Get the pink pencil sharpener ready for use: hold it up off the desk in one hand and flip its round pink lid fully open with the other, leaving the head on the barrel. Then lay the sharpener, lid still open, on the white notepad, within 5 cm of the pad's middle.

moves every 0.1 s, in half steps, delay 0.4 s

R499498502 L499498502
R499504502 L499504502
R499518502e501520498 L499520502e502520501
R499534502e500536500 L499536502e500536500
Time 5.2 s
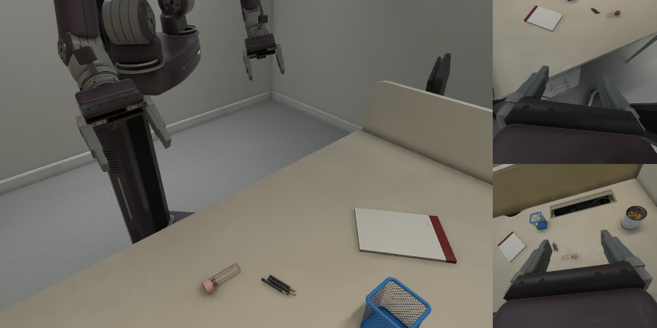C534 R456567360550556434419504442094e427472428 L516582501517565426402514490094e484479548

R499542502e499544502 L499542502e498544499
R499538502e499540502 L499538502e497540501
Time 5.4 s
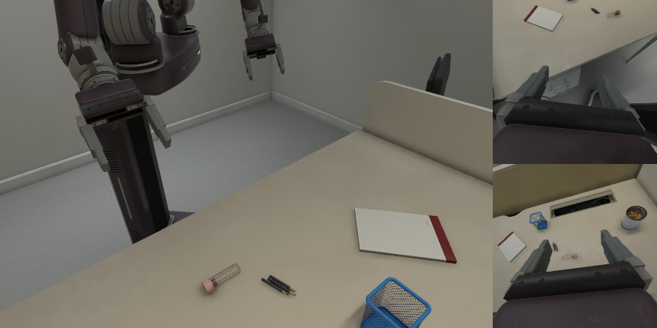C534 R456567360550556434419504442094e427472427 L516582501517565426402514490094e485480548

R499526502e501530504 L499526502e496528501
hold
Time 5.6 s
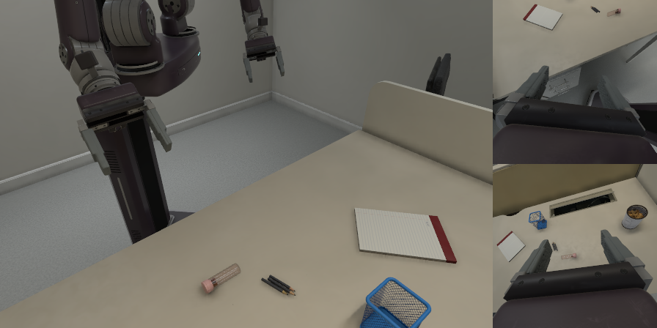C534 R456571360550556434419504442094e427476427 L516586501517565426402514490094e485484548

hold
hold
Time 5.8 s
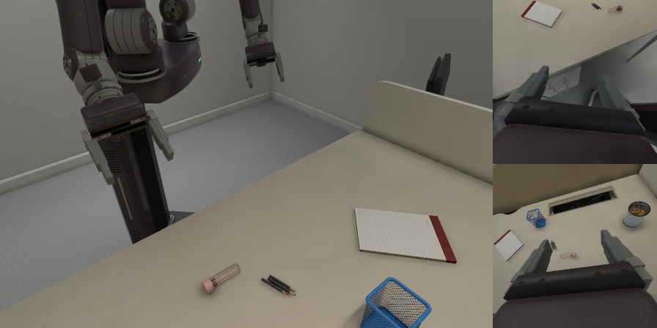C534 R456576360550556434419504442094e427480427 L516590501517565426402514490094e485488548

hold
hold
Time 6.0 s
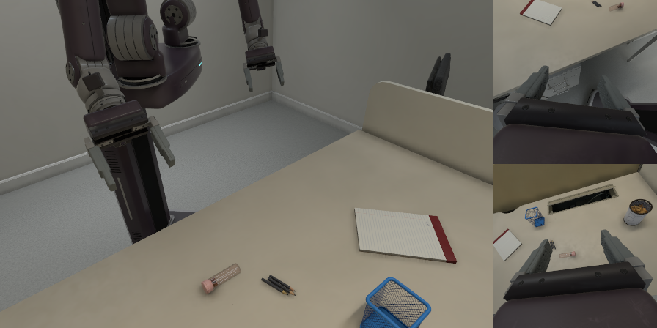C534 R456577360550556434419504442094e428482428 L516592501517565426402514490094e484489548

R507506505501484509460
R514514509502468518460
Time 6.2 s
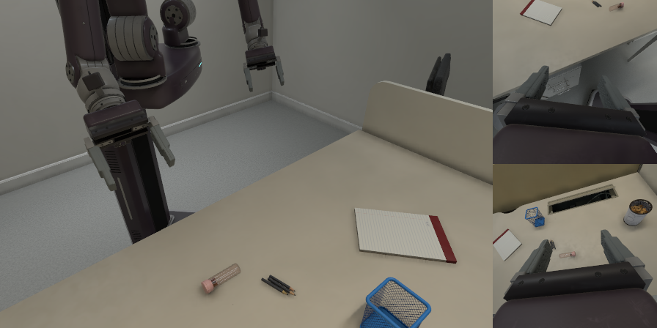C534 R456577360550556434419504442094e428482428 L516592501517565426402514490094e484489548

R518518510500460523467
R519520513500456525500
R523522514499450527500
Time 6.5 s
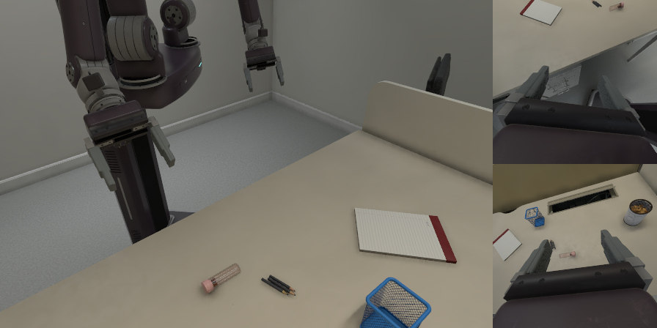C534 R456577360551556435420503441089e427482427 L516592501517565426402514490094e484489548

R522524516498446531500
R522524516497442533500
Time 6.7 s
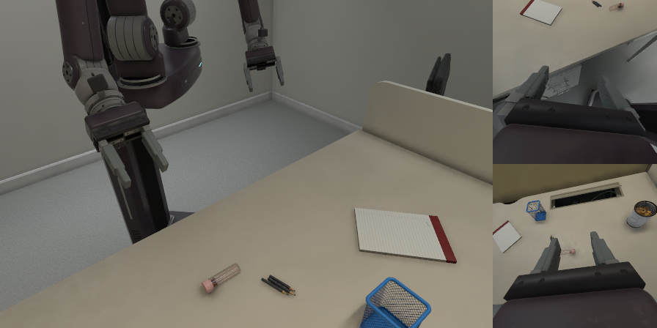C534 R458579361554561442428498430049e427482425 L516592501517565426402514490094e484489548

R522524516495440532500
R522526516491440531500
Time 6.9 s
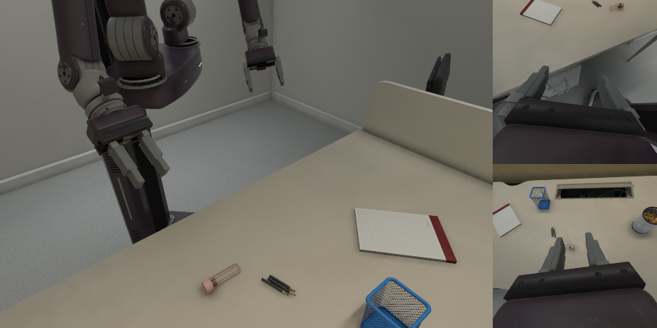C534 R460581362557566451441491419040e428482422 L516592501517565426402514490094e484489548

R523526514489440532500
R523524514487438531500
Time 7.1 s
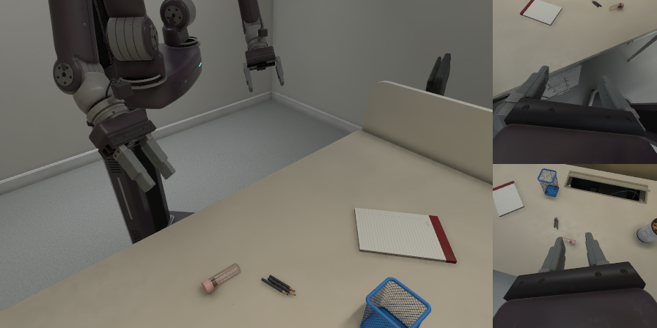C534 R462584364558572462460485409040e429482419 L516592501517565426402514490094e484489548

R521524514486438529500
R519524513486438527500
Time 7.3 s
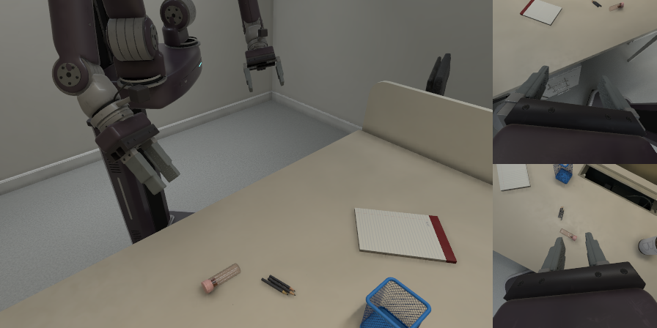C534 R465587365556578474483479404040e431483416 L516592501517565426402514490094e484489548

R519522513485438524500
R521522514484438522500
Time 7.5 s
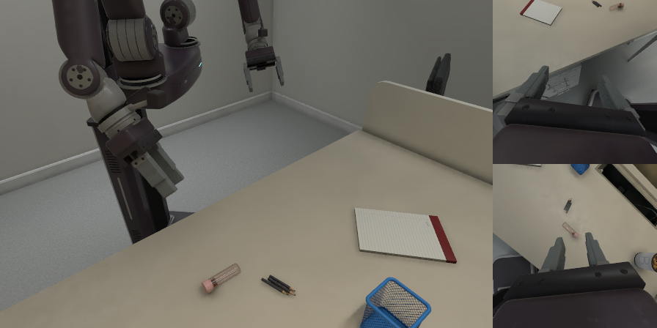C534 R467590366552584482508475404040e434484414 L516592501517565426402514490094e484489548

R519524511484436522500
R519522511485436520500
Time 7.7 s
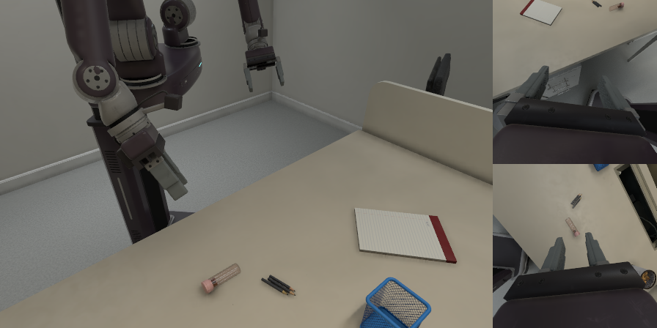C534 R469593367546588489532472410040e437485412 L516592501517565426402514490094e484489548

R519522511483436517500
R519522511484436516500
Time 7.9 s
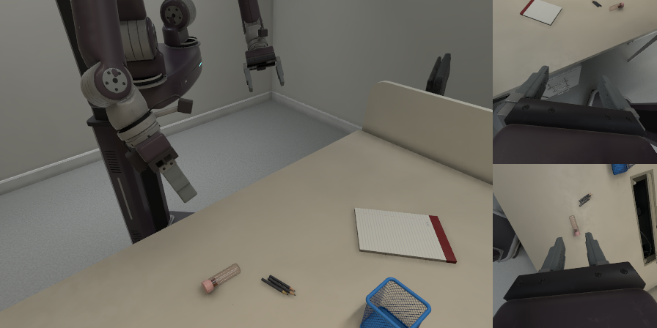C534 R471596369540591494555471421040e440486411 L516592501517565426402514490094e484489548

R520522509487434514500
R519522511488434515500
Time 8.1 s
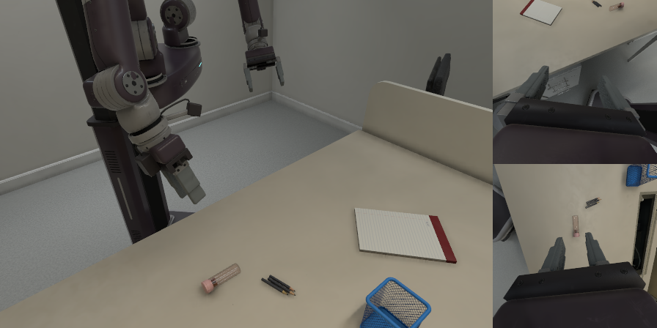C534 R473598369534594498574472438040e444488409 L516592501517565426402514490094e484489548

R520520509488434515500
R520520509489434513500
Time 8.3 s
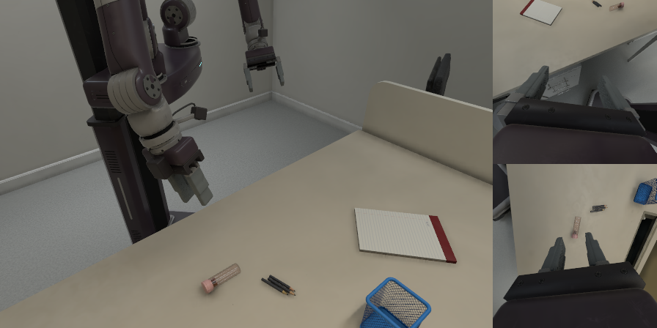C534 R476601370528596500587474459040e447489409 L516592501517565426402514490094e484489548

R520522509491434514500
R518522510493434514500
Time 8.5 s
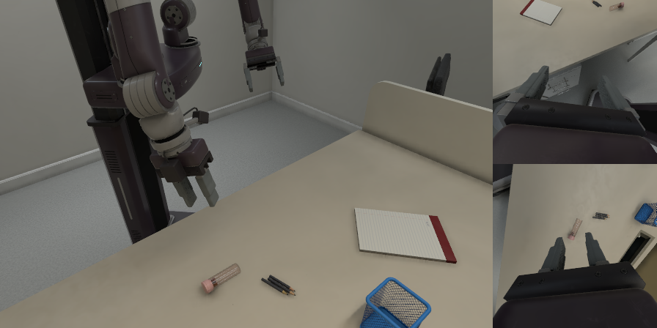C534 R478604371523597502596478483040e450491408 L516592501517565426402514490094e484489548

R518520510495434515500
R518520508497434516500
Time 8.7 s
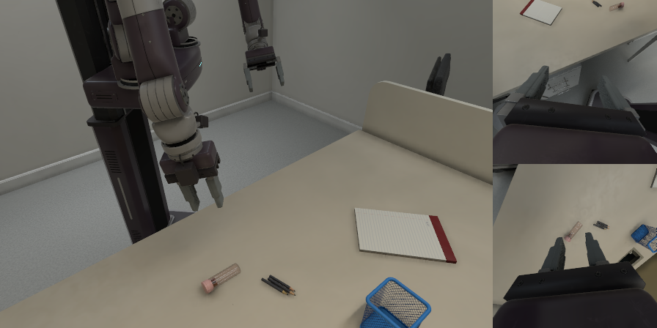C534 R480606372517598503598483508040e454493407 L516592501517565426402514490094e484489548

R518522508496434518500
R516522508497434520500
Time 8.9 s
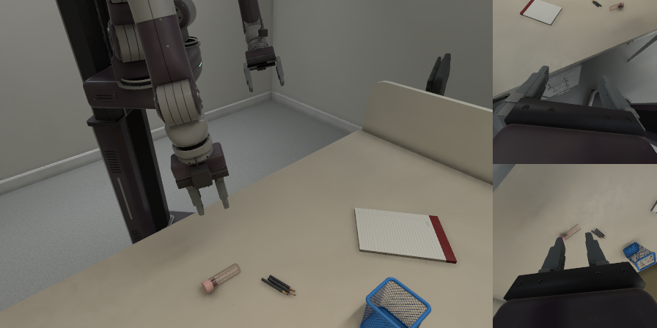C534 R482609373511599503594488532040e457495407 L516592501517565426402514490094e484489548

R516520508497434520500
R517520506498436523500
